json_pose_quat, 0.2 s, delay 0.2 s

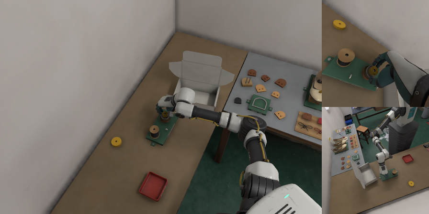R 463 -593 888, 0 0 -100, 97 -26 0, 38, tips 15 20 124, 24 73 126, 6 73 126, -10 41 63, -22 40 56. Base. Camera 204 145 2051, 21 -54 -82, -95 -30 -4
{"arm": {"position": [0.463, -0.593, 0.888], "rotation": [0.001, -0.794, -0.608, -0.002], "gripper": 0.038, "thumb": [0.015, 0.020, 0.124], "index": [0.024, 0.073, 0.126], "middle": [0.006, 0.073, 0.126], "ring": [-0.010, 0.041, 0.063], "little": [-0.022, 0.040, 0.056]}, "base": [0.000, 0.000, 0.000]}

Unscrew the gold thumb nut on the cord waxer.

{"arm": {"position": [0.463, -0.593, 0.887], "rotation": [0.003, -0.971, -0.240, -0.003], "gripper": 0.037, "thumb": [0.014, 0.020, 0.125], "index": [0.023, 0.073, 0.125], "middle": [0.006, 0.072, 0.126], "ring": [-0.010, 0.041, 0.066], "little": [-0.021, 0.040, 0.059]}}
